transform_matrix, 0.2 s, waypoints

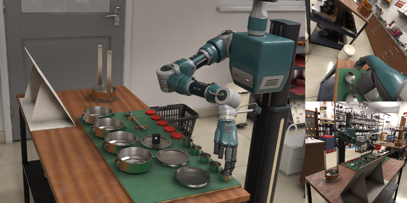R 350 312 78, 1 1 -100, 50 87 1, 54, tips 15 12 124, 24 81 125, 6 81 125, -9 40 66, -21 39 60. Base. Camera 1129 1317 737, -41 -85 -34, -91 41 5
matrix: -0.868 0.496 0.007 0.350 0.496 0.868 0.007 0.312 -0.003 0.009 -1.000 0.078; gripper: 0.054; thumb: 0.015 0.012 0.124; index: 0.024 0.081 0.125; middle: 0.006 0.081 0.125; ring: -0.009 0.040 0.066; little: -0.021 0.039 0.060
base: 0.000 0.000 0.000

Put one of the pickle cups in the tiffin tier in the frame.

matrix: -0.868 0.496 0.007 0.350 0.496 0.868 0.006 0.313 -0.003 0.009 -1.000 0.065; thumb: 0.015 0.013 0.124; index: 0.024 0.082 0.125; ring: -0.010 0.040 0.066
